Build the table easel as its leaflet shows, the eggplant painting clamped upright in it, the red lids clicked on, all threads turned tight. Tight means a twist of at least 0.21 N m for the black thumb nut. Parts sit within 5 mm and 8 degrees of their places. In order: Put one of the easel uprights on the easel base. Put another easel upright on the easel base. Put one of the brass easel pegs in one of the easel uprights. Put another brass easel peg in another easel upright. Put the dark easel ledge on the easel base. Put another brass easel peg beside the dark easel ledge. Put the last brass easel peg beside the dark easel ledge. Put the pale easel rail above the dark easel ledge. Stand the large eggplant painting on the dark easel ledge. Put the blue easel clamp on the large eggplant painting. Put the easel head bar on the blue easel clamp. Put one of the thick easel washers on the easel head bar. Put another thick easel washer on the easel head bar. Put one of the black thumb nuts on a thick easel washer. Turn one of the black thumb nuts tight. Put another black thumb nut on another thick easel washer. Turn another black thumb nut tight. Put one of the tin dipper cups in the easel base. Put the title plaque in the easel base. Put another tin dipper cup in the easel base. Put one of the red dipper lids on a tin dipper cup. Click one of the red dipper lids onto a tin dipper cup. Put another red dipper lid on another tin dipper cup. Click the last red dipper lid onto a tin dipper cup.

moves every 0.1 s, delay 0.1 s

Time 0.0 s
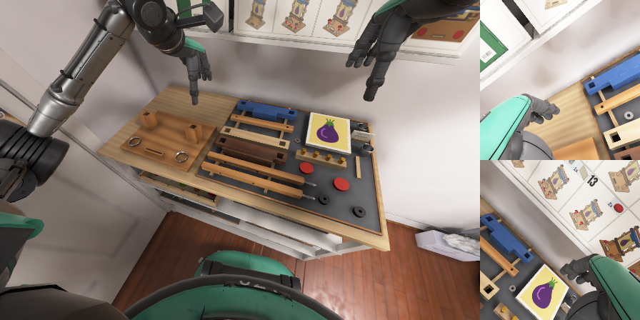C554 R554539324499600500516500599096t515488623i521606624m504606625r487607622l472604602e616526256 L471561353500600500484500401096t515512623i521394624m504394625r488393622l472396602e403553291 E510546

hold
R500497499 L500497500
R500492499e497500502 L500491499e503497499
R499485499e495497502 L500484499e505491497
R499478498501500500500e495490500 L500478499501500500500e505485495
R500475498e494487500 L499476498e506482496
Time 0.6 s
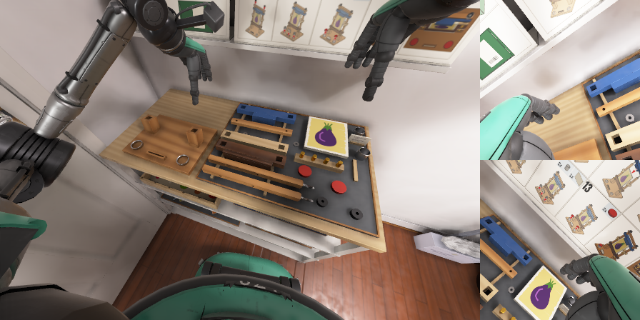C553 R554539326499600500516500599096t515488623i521606624m504606625r487607622l472604602e615529259 L472560355500600500484500401096t515512623i521394624m504394625r488393622l472396602e405555293 E510546

R500473499e493485501 L500473499e506481497
R500477500e494484500 L500476500e505480497
R500480501e496485499 L500480500e504481496
R500481501e496485498 L500481500e503482496
R500480500e496484499 L500480500e504481496
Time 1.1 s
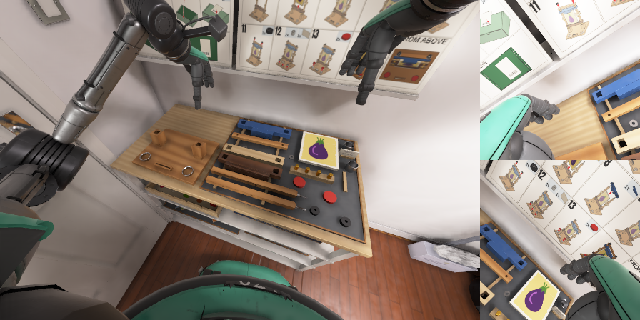C550 R555539331499600500516500599096t515488623i521606624m504606625r487607622l472604602e613534263 L473561360500600500483500401096t515512623i521394624m504394625r488393622l472396602e409558296 E510546

R500480499e496484498 L500480500e503481496
R500480500e496483498 L500481500e503481496
R500481500e496484499 L500481500e503481496
R500481500e496484499 L500480500e504481497
R500481500e496484499 L500481500e504482497
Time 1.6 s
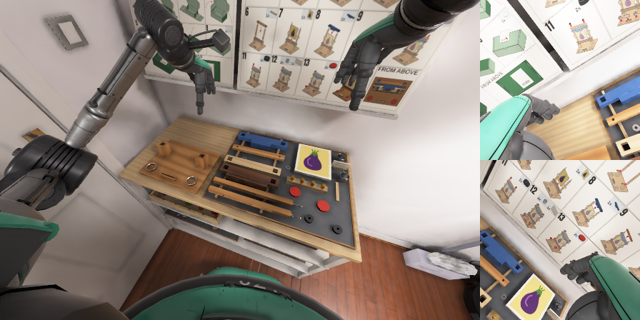C548 R556541334499600500516500599096t515488623i521606624m504606625r487607622l472604602e611538267 L473562364500600500483500401096t515512623i521394624m504394625r488393622l472396602e411560298 E510546

R500481501e495485500 L501481500e504482497
R500481501e495486501 L501481501e505482497
R500484500e495488500 L500484501e504484496
R500490500499500500500e496493500 L500491500499500500500e503489496
R500497500e496500501 Le503497498
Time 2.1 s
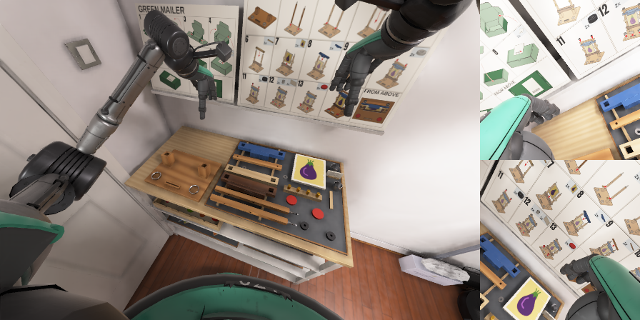C547 R557544338499600500516500599096t515488623i521606624m504606625r487607622l472604602e609543269 L474565367500600500483500401096t515512623i521394624m504394625r488393622l472396602e414563299 E510546

hold
hold
hold
hold
hold
Rr500499500
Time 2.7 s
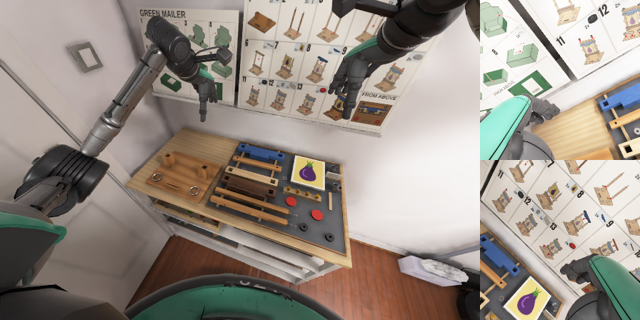C547 R557545338499600499516501599096t515488623i521606624m504606625r487607622l472604602e609544270 L474566367500600499483499401096t515512623i521394624m504394625r488393622l472396602e414564299 E510546

Ri501500500m501500500r500480501l501492504
Ri502500500m502500500r501448487l503463506
Ri502500500r502438457l507439486
R500499500r502459447l506447460
Rl504474456
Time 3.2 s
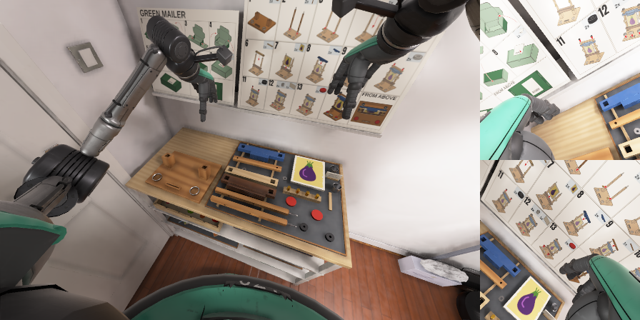C547 R557544338499600499516501599096t515488623i523605624m506606625r489544593l477551599e609544270 L474566367500600499483499401096t515512623i521394624m504394625r488393622l472396602e414564299 E510546

Rr501499488l500497474
Rr501500498l500500492
Rt500502501i500494501m500497500r500500497l501501495 L499499500t500498501i500502501m500503500r500503500l500502501
R500497498501498501500t500508501i500489501m500492500 L495501497t500492501i500508501m500508500r500508500l500506503
R501494495501494502500t500511501i501486501m500488500e508495492 L490504492499501499500t500489501i500511501m500512500r500512500l500508504
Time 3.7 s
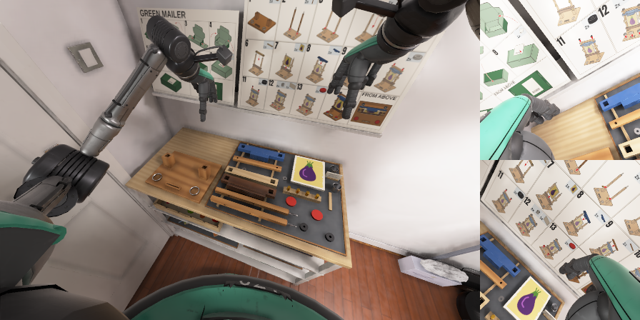C547 R557544338499600500516501599096t515489623i523601625m506605625r490540568l479539561e609544269 L474566367500600499483499401096t515511624i521396625m504396625r488395622l472397603e413564298 E510546

R501490492501489504500t500512501i501488500m500488500l500500499e513492486 L481509483497501498500t500488500i500513500m500512500r500512500
R502488489502484506500t500512500i500489500m500488500e514496482 L473515476495501497500t500488500i500511500m500512500r500512500l500505502
R502488486503478507500t500512500i500489500m500488500 L463522468494502496500t500487500i500511500m500512500r500512500l501507503
R503492484503473508500t500512500i500488500m501488500 L457528462494503496500t500486500i500512500m500512500r500512500l501511503
R504497485504473508500t500512500i500488500m501488500e511515477 L459529462494503497500t500488500i500511500m500512500r500512500l500515502
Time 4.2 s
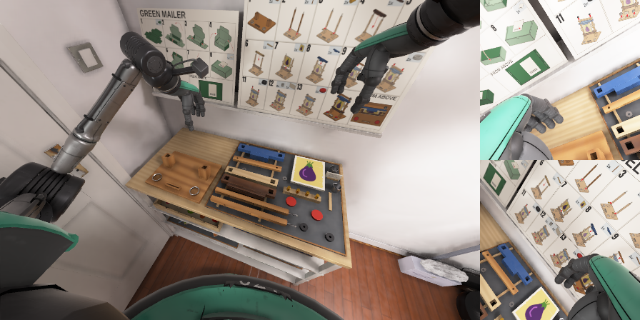C547 R557539332489599502486497599060t515508624i524581626m506585625r490540566l479539560e616544259 L460575354505600492481493402061t515491624i521416626m504415625r488415622l472408608e396568281 E510546

R504504488505475506500t500511500i500495500m500488500e507518481 L463530465494502497500t500490500i500512500m500512500r500512500l500513500
R505511490505476505500t500509500i500495500m500495500 L468530467495502498500t500491500i500512500m500512500r500512500l500510499
R506516491505477504500t500502500m500495500 L473530469495502499500t500491500i500506500m500505500r500505500l500510500e484506453
R506519491506478503500t500503500 L475531470495501499500t500498500i500504500m500505500r500504500l500505500e506532455
R508527489507476503500t500505499i500496499m500496499r500500499 L472537467496501499500t500497500m500502500l500504500e517542449
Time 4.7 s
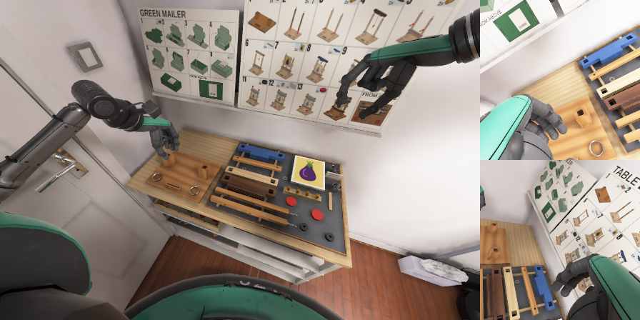C547 R559544326478597504444484582036t515521625i524571626m507572625r490540566l479539560e620553248 L442590336509598484476486404029t515475624i521432626m504431625r488431622l473428609e385572254 E510546

R510536486509472502500t500502500i500499500m500499500 L470545461495501500500t500498499i500503499e516532440
R512544483510471501500t500501500 L469551457495501501500t500490498i500506499m500503499
R515548481511471500500 L470554457496501501500t500499500i500501500m500501500
R517551478510473499500i500501500 L473556458496501501500t500495499i500502499m500502499
R518551475510475498500 L476557459496501502500t500504501i500497500m500499500
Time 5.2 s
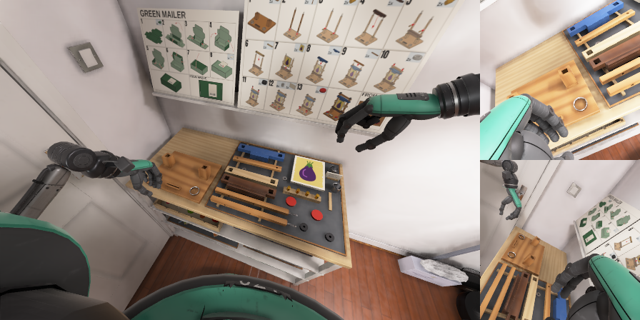C547 R566566318472596509413471540032t515523624i524570626m507570625r490540566l479539560e621561232 L426616314510597477474480405021t515470624i521436625m504434625r488432622l473430609e394582221 E510546

R519550473510476497500e497513474 L479558459496501503500
R520549471509478497500 L481559460496501503500
R520547469509480496500 L483559460496500503500i500499501
R521545466509481495500 L485560461496500504500
R522542464508482495500 L487561462497500505500
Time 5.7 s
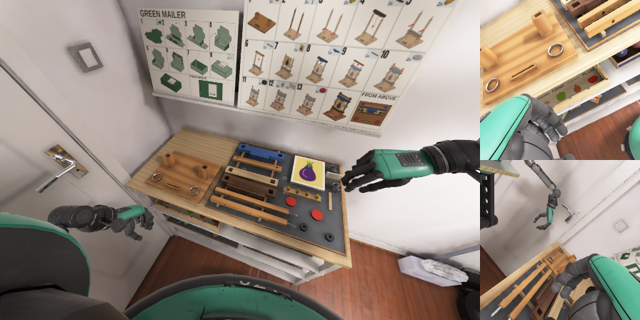C547 R576592303472594517404472498032t515523624i524570626m507570625r490540566l479539560e620566216 L415648292505595470475472407025t515473624i521433625m504434625r488432622l473430609e403579202 E510546

R524540462507483495500 L489561462497500505500
R524538460507484495500e495499469 L490561463496500505500
R524536459507485495500e493499468 L492562464496500506500
R525534457507486494500 L494563465495499507500
R526532455506487494500 L496563465494499507500
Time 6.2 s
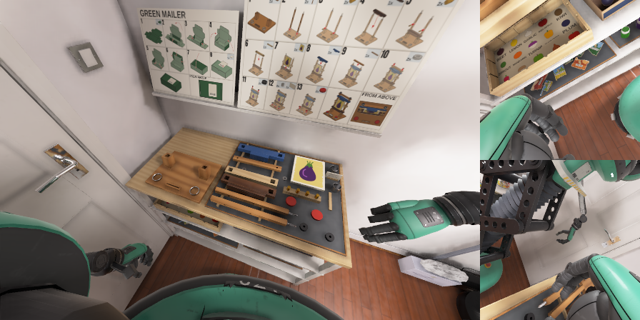C547 R589613282474594524407482467032t515523624i524570626m507570625r490540566l479539560e616567199 L409682271496593463478463410025t515473624i521433626m504434625r488432622l473430609e410583199 E510546

R525529455506488494500 L498564466494499508500
R525527456505489494500 L499564466493499509500
R523524459504490494500 L501563468491499510500
R519519466504492495500 L504562469489499511500
R513513476503494497500 L506557473489499511500e524527542
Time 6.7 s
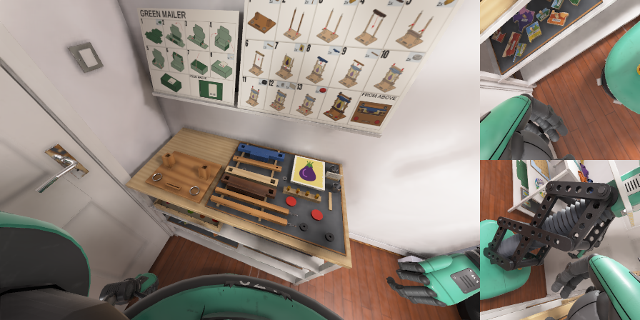C547 R602627259477593530415496448032t515523624i524570626m507570625r490540566l479539560e607568184 L408716252483584449487447416025t515473624i521433626m504434625r488432622l473430609e423597211 E510546

R508509485501496498500 L506547478490499510500e520522547
R505505492500498498500 L503534485492499508500e519517545
L504521489494499505500
R500500499 L503511494496499503500
L500504497
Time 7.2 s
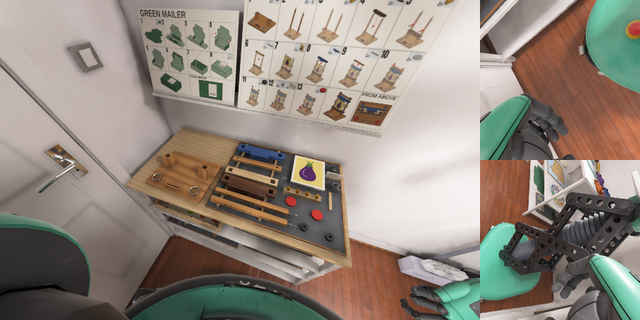C547 R606630253478593531417500444032t515523624i524570626m507570625r490540566l479539560e605568181 L410736242473572436496433426025t515473624i521433626m504434625r488432622l473430609e431605232 E510546

hold
R500500500
hold
B501502503
B503509512
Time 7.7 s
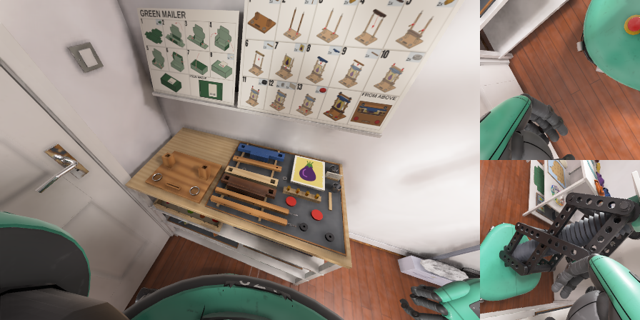C547 R606630253479593531417500444032t515523624i524570626m507570625r490540566l479539560e605568182 L410736242473571436497432426025t515473624i521433626m504434625r488432622l473430609e431605233 E510546

L500500500 B505518525
B508528538
B510537550
B512544559
B513550566
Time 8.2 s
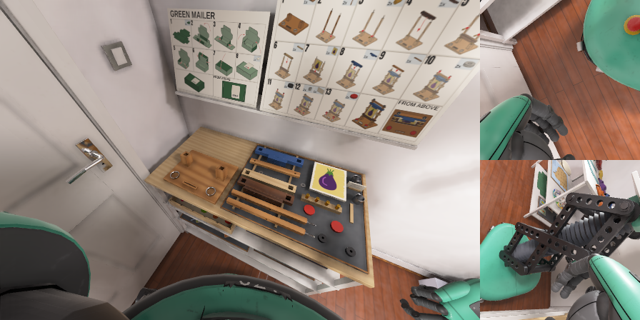C547 R606631253478593531417500444032t515523624i524570626m507570625r490540566l479539560e603568185 L410736242472571436497432426025t515473624i521433626m504434625r488432622l473430609e428605232 E510546

B514553572
B514555575
B513555575
B513554572
B513550568
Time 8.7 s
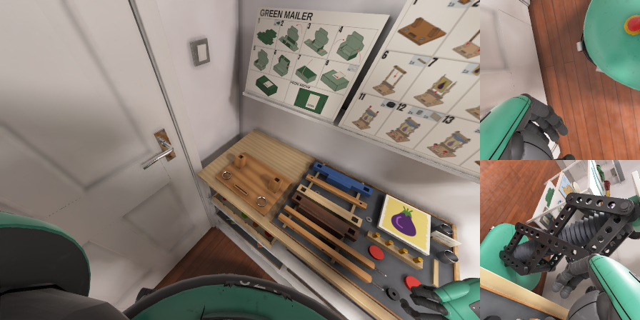C547 R606630253478593531417500444032t515523624i524570626m507570625r490540566l479539560e604568185 L410736241473571435497432426025t515473624i521433626m504434625r488432622l473430609e429605231 E510546

B512545561
B510538552
B508530541
B506520529
B504510515
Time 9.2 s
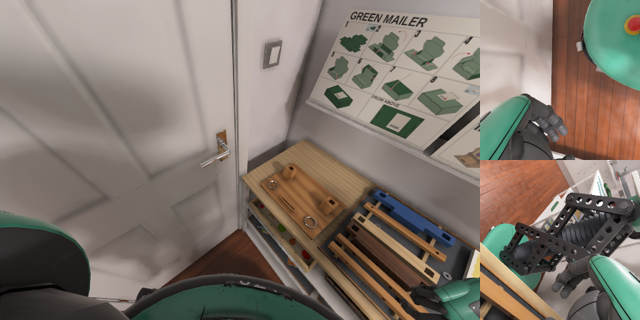C547 R606630253479593531417500444032t515523624i524570626m507570625r490540566l479539560e606568182 L411737241473571435497432426025t515473624i521433626m504434625r488432622l473430609e432605232 E510546

hold
hold
hold
hold
hold
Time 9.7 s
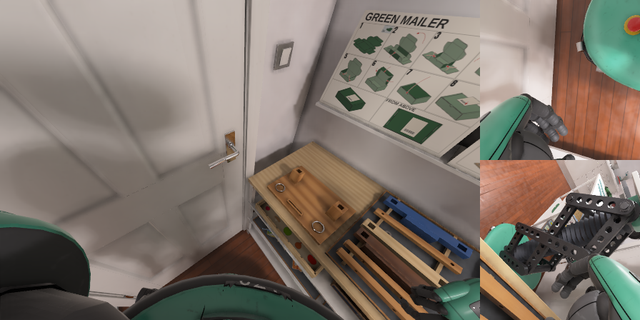C547 R606631253478593531417500444032t515523624i524570626m507570625r490540566l479539560e605568181 L410736242472571436497433426025t515473624i521433626m504434625r488432622l473430609e431605233 E510546

hold
hold
hold
E498499
E482494
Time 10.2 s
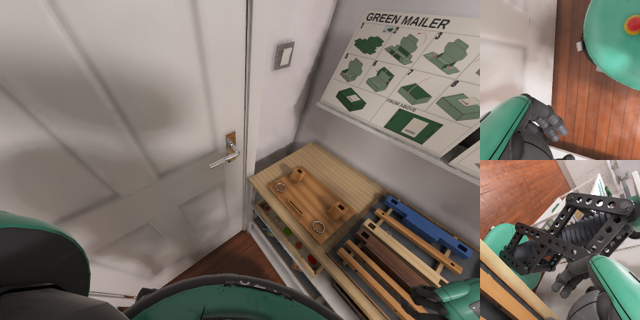C547 R606630253479593531417500444032t515523624i524570626m507570625r490540566l479539560e605568181 L410736242473571436497432426025t515473624i521433626m504434625r488432622l473430609e431605233 E510546

E453485
E419474
E391464
E376459
E379460
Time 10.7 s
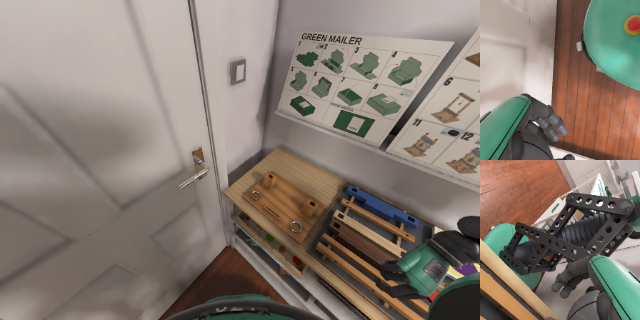C540 R591633287469593522442500419032t515523624i524570626m507570625r490540566l479539560e615570219 L411739209496571430523432430025t515473624i521433626m504434625r488432622l473430609e434607208 E490539

E398467
E432478
hold
hold
hold
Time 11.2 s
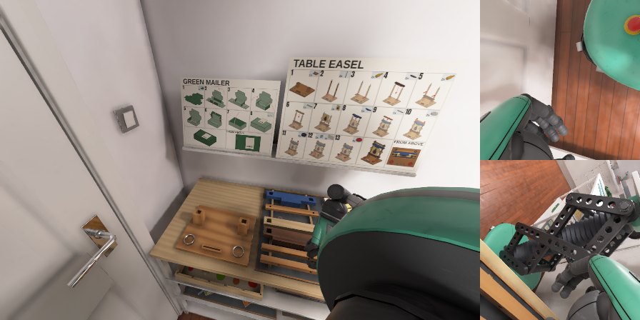C532 R558636319463593507482500402032t515523624i524570626m507570625r490540566l479539560e608573268 L428742172526571435550432446025t515473624i521433626m504434625r488432622l473430609e449611181 E465531

hold
hold
hold
R500505501
R500512501
R499522503
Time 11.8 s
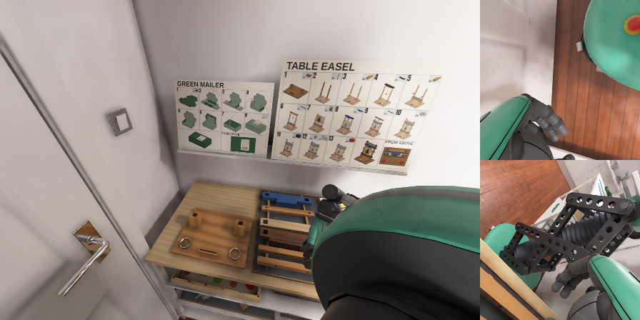C532 R557638320463593506482500402032t515523624i524570626m507570625r490540566l479539560e607574269 L428742172527571435551432446025t515473624i521433626m504434625r488432622l473430609e449611180 E464531

R498530504
R499533504
R500531503
R500526501
R500520500
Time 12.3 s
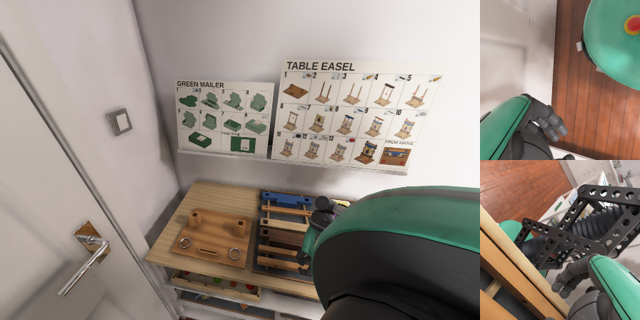C532 R556654321463593506483499402032t515523624i524570626m507570625r490540566l479539560e604578273 L428742172527571435551432446025t515473624i521433626m504434625r488432622l473430609e449611180 E464531

R500513500
R500506500
R500502500
hold
hold
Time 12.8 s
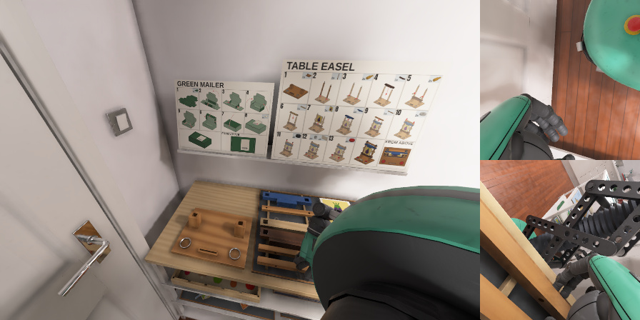C532 R556659321463593506482500402032t515524624i524570626m507570625r490540566l479539560e603580274 L428742172527571435551432446025t515473624i521433626m504434625r488432622l473430609e449611180 E464531

hold
Rt500505500i500494500m500495500
hold
Rt500505500i500494500m500495500
Rt500504500i500494500m500495500
Rt500504500i500494500m500495500
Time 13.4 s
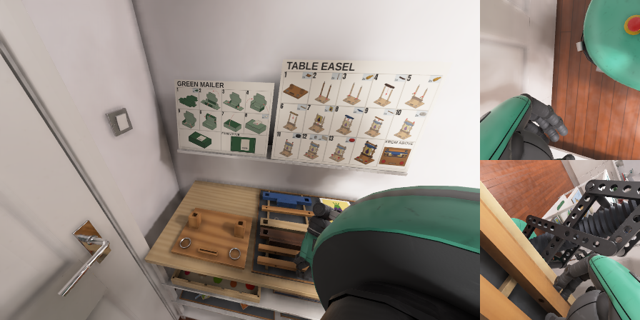C532 R556659321463593506482500402020t515529624i524563626m507564625r490540566l479539560e603580274 L428742172527571435551432446025t515473624i521433626m504434625r488432622l473430609e449611180 E464531

Rt500504500i500494500m500495500
Rt500501499i499498499m500499499
Rt500507498i499496499m500498499l500500499
Rt501513496i499494498m499496498r500500497l500500497
Rt501516495i499492497m499494497l501500497
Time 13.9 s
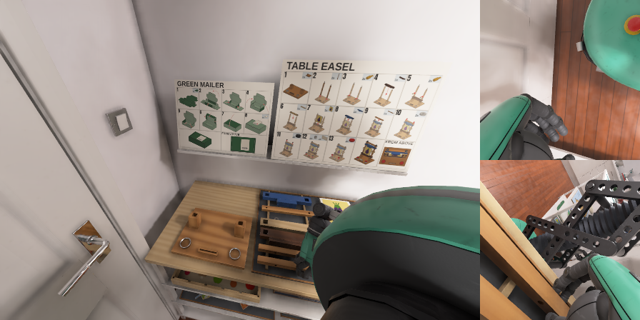C532 R556659321463593506482500402016t515530624i524561626m506561625r490540565l479539558e603580274 L428742172527571435551432446025t515473624i521433626m504434625r488432622l473430609e449611180 E464531

Rr500500497
Rm500493497r500500497l501501498
Rl501500498
Rt502514496r500500497l500500498
Rr500501497l500500498
R500498500
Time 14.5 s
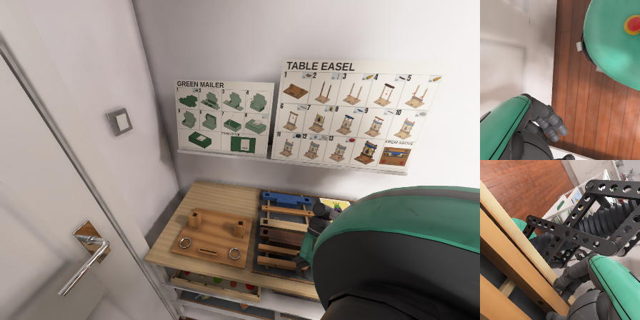C532 R556659321463593506482500402015t515531624i524561625m506561625r490540559l479540554e603580274 L428742172527571435551432446025t515473624i521433626m504434625r488432622l473430609e449611180 E464531

R500495500r500501498l500501498
R499490500500501500500
R497485500499502500500
R492478501497504500500r500501499l500501499
R485472502494508499500
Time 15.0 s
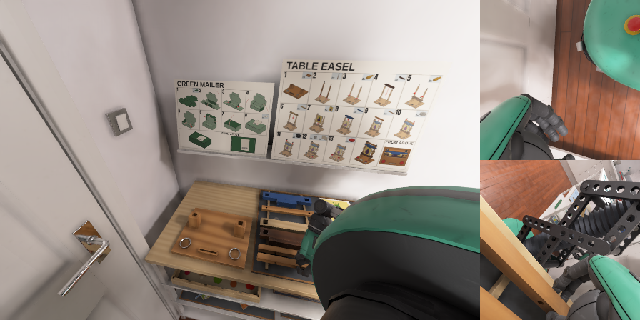C532 R555652321463593506479498402015t515531624i524561625m506561625r490541557l478541552e604578273 L428742172527571435551432446025t515473624i521433626m504434625r488432622l473430609e449611180 E464531

R474469504490514499500
R464467506487520500500r499501499e495505509
R456466509484525500500e492507512
R452466512482527499500
R450466514480528499500
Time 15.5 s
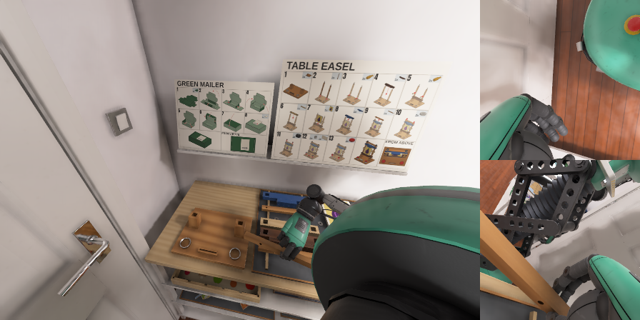C532 R535635325465594495445475421015t515531624i524561625m506561625r490542556l478542551e601581278 L428742172527571435551432446025t515473624i521433626m504434625r488432622l473430609e449611180 E464531

R450466516480529499500
R451466519480530499500
R452467521480529500500e489506514
R452468522480529500500
R453468524479529500500
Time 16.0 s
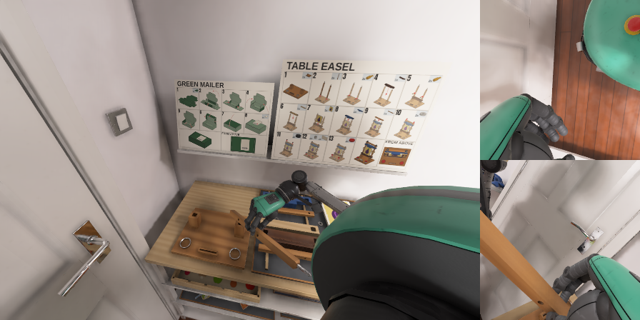C532 R508616334460589478415456473015t515531624i524561625m506561625r490542556l478542551e594585287 L428742172527571435551432446025t515473624i521433626m504434625r488432622l473430609e449611180 E464531

R455470526479529500500
R456472527480529501500
R457473527480529502500
R459476527479529502500e491497516
R461479528479529503500e492495517
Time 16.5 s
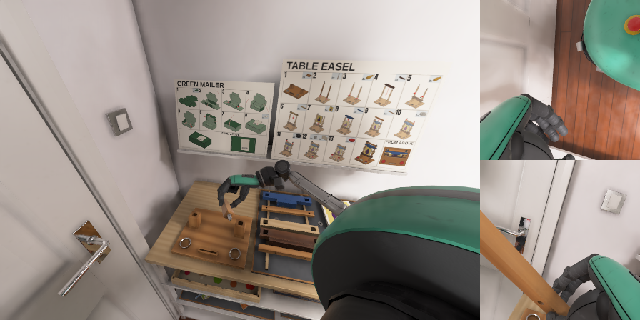C532 R484601348446577468417457537015t515531624i524561625m506561625r490542556l478542551e588586296 L428742172527571435551432446025t515473624i521433626m504434625r488432622l473430609e449611180 E464531

R464482528480529504500e491495516
R466487527480529505500e491495515
R468491526480529505500e489497514
R470495525480529506500e483506509
R472499523481529508500e474521500
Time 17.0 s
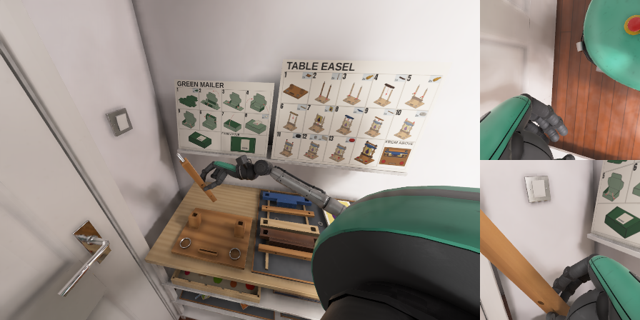C532 R465594362424560474453478585015t515531624i524561625m506561625r490542556l478542551e581585304 L428742172527571435551432446025t515473624i521433626m504434625r488432622l473430609e449611180 E464531

R475504521482529509500e464534488
R478510519482529509500
R482515516482529508500
R486522512484527508500
R489523508488522507500
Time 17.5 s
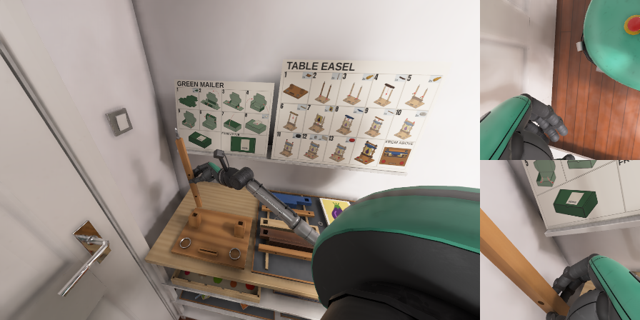C532 R454599372409541500503507600015t515531624i524561625m506561625r490542556l478542551e558604292 L428742172527571435551432446025t515473624i521433626m504434625r488432622l473430609e450611180 E464531

R492521505491516505500
R496517503494511503500
R498512501497506501500
R499507500
hold
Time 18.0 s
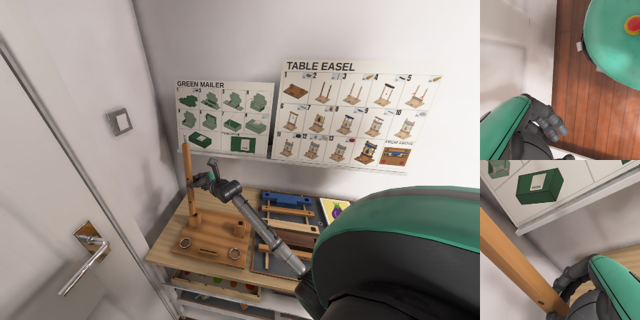C532 R451607374408537512519517597015t515531624i524561625m506561625r490542556l478542551e547609284 L428742172527571435551432446025t515473624i521433626m504434625r488432622l473430609e449611180 E464531

hold
hold
R501500501
R502501501
R502502502t502515496i498492498m500494499r500501499
R503504503
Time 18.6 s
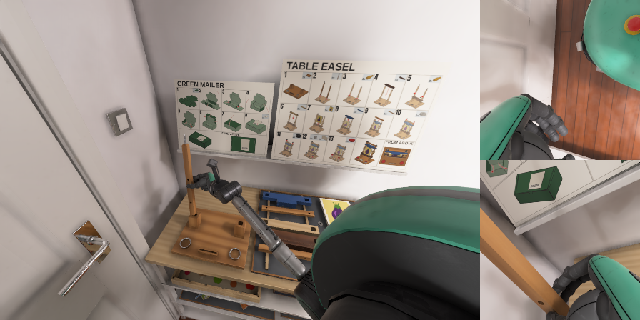C532 R452608374408537512519517597015t515531624i524561625m506561625r490542556l478542551e547609284 L428742172527571435551432446025t515473624i521433626m504434625r488432622l473430609e449611180 E464531

R503505503
R502505501
R501505500i499491497m499493497
R500505499
R499504499
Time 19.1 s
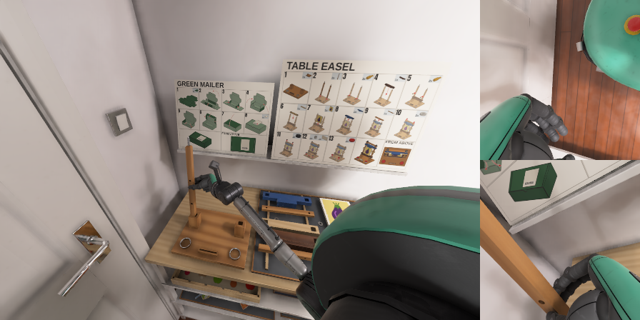C532 R453610375408537512519517597015t515531624i524561626m507561626r490543556l478542551e548609284 L428742172527571435551432446025t515473624i521433626m504434625r488432622l473430609e449611180 E464531

R499505499
hold
hold
hold
hold
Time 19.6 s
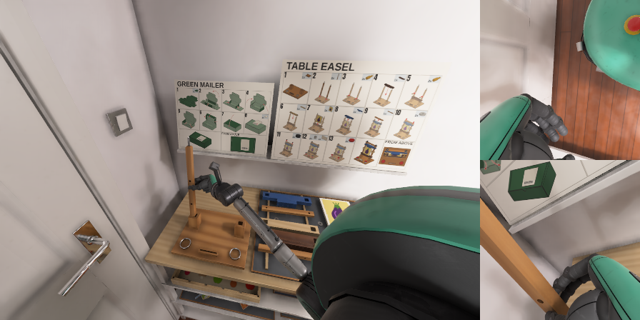C532 R452611375408536512519517597015t517531624i524561626m506561626r490543556l478542551e548609284 L428742172527571435551433446025t515473624i521433626m504434625r488432622l473430609e449611181 E464531

hold
hold
hold
hold
Rt499514496
hold
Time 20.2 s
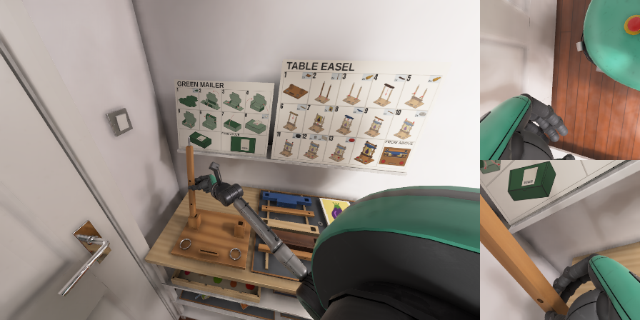C532 R452611375408536512519517597015t517531624i524561626m506561626r490543556l478542551e548609284 L428742172527571435551432446025t515473624i521433626m504434625r488432622l473430609e449611180 E464531

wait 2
R500502500
R500500500
R500497500t498514496m500494497
R500494501
R501493501
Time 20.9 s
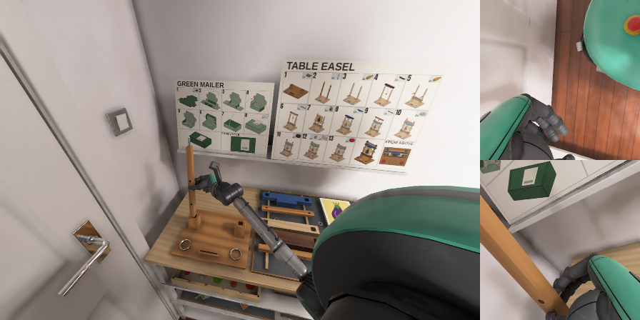C532 R453610375408537512519517597015t514531624i524560626m507561626r490543556l478542551e548609284 L428742172527571435551432446025t515473624i521433626m504434625r488432622l473430609e450611180 E464531

R501494501501500501500
hold
R500499500500500500500
Rt503515496i499493498
hold
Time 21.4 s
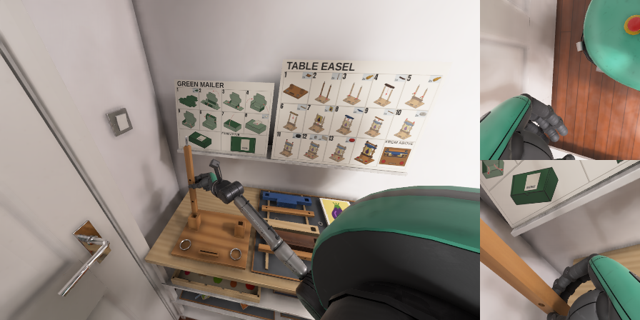C532 R453608376408537512519517597015t514531624i524560626m507562626r490543556l478542551e548608284 L428742172527571435551432446025t515473624i521433626m504434625r488432622l473430609e449611180 E464531

hold
R500499499499500500500
R500499499497500500500
R500498499496500500500
R500498498495500501500
